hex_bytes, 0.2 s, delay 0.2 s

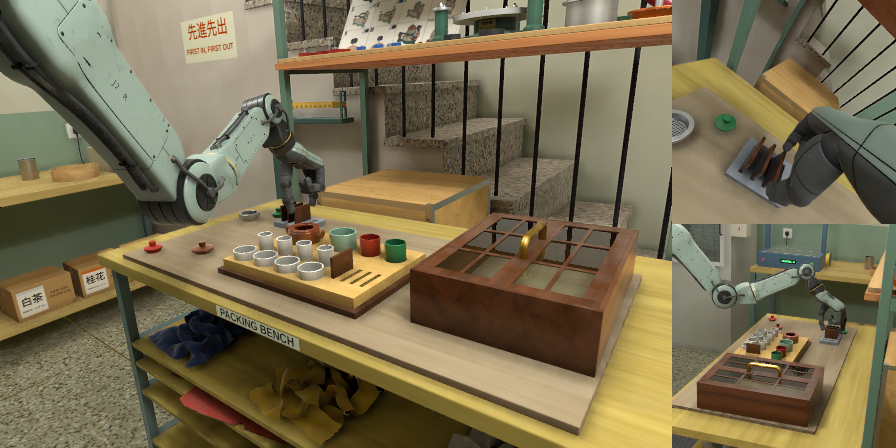R -101 278 1112, 0 100 0, 63 0 78, 36, tips 19 18 149, 19 94 150, 8 53 90, -13 49 79. Base. Camera 351, -2 29 96, 100 5 0

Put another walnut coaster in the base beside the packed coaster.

7FE7FE80E800800800D8980B8337F380D7C27F48008007F2800800800800800800
